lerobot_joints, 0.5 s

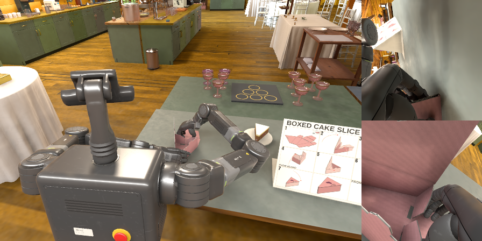R joints 77 43 -62 87 94 -70 -38, 561 -161 796, 0 0 -100, 28 96 0, 41, tips 17 19 124, 21 75 125, 4 74 125, -12 75 122, -28 77 109. L joints 82 18 -93 122 24 -50 -7, 401 -143 805, 72 -27 -63, 35 94 0, 23, tips 14 -16 125, 21 -53 126, 4 -55 124, -12 -56 122, -28 -89 109. Torso joints 169. Base. Camera -343 -259 1508, 83 12 -54, 12 -99 -3
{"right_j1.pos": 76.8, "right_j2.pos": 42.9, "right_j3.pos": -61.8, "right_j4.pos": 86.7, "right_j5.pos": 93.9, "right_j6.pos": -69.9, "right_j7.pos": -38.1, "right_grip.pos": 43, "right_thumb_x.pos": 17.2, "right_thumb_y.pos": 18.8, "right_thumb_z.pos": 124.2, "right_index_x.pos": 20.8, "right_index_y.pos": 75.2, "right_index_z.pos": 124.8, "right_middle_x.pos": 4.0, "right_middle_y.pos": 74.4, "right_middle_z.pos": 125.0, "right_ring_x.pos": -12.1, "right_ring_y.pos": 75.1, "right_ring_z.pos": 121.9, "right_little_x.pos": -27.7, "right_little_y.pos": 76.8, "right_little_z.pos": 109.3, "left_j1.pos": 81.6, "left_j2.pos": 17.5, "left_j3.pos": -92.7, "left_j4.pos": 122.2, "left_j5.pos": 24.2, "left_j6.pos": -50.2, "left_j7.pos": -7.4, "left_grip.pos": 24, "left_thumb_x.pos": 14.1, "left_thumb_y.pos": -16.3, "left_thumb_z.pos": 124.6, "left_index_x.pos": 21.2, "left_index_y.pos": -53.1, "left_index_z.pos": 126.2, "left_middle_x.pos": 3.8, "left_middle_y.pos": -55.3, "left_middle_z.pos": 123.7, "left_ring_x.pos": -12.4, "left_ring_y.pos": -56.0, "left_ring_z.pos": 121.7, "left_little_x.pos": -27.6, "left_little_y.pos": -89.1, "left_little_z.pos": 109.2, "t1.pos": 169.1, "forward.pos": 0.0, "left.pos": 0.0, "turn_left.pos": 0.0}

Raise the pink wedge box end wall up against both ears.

{"right_j1.pos": 77.5, "right_j2.pos": 39.9, "right_j3.pos": -61.7, "right_j4.pos": 81.1, "right_j5.pos": 94.9, "right_j6.pos": -71.3, "right_j7.pos": -42.8, "right_grip.pos": 40, "right_thumb_x.pos": 13.2, "right_thumb_y.pos": 20.8, "right_thumb_z.pos": 124.2, "right_index_x.pos": 21.8, "right_index_y.pos": 74.2, "right_index_z.pos": 125.8, "right_middle_x.pos": 4.1, "right_middle_y.pos": 74.0, "right_middle_z.pos": 125.2, "right_ring_x.pos": -12.1, "right_ring_y.pos": 74.3, "right_ring_z.pos": 121.9, "right_little_x.pos": -27.7, "right_little_y.pos": 77.0, "right_little_z.pos": 109.3, "left_j1.pos": 93.4, "left_j2.pos": 16.9, "left_j3.pos": -89.0, "left_j4.pos": 114.9, "left_j5.pos": 56.7, "left_j6.pos": -45.6, "left_j7.pos": -12.9, "left_grip.pos": 6, "left_thumb_x.pos": 19.5, "left_thumb_y.pos": -59.8, "left_thumb_z.pos": 109.6, "left_index_x.pos": 18.1, "left_index_y.pos": -23.9, "left_index_z.pos": 111.3, "left_middle_x.pos": 4.5, "left_middle_y.pos": -44.7, "left_middle_z.pos": 119.5, "left_ring_x.pos": -12.4, "left_ring_y.pos": -52.0, "left_ring_z.pos": 119.7, "left_little_x.pos": -27.8, "left_little_y.pos": -85.4, "left_little_z.pos": 109.3, "t1.pos": 168.9, "forward.pos": -0.1, "left.pos": 0.0, "turn_left.pos": 0.0}
